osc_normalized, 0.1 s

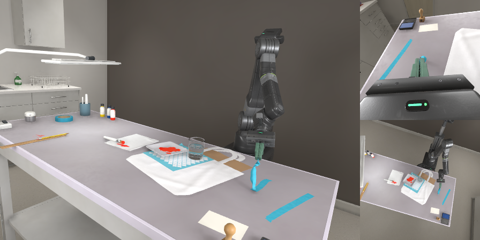R 540 225 111, 81 25 -52, 23 -97 -11, 1. Camera 1458 490 450, -79 -57 -23, -59 80 7

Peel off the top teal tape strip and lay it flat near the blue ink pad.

[0.003, 0.002, 0.006, 0.075, 0.030, -0.079, 1.00]
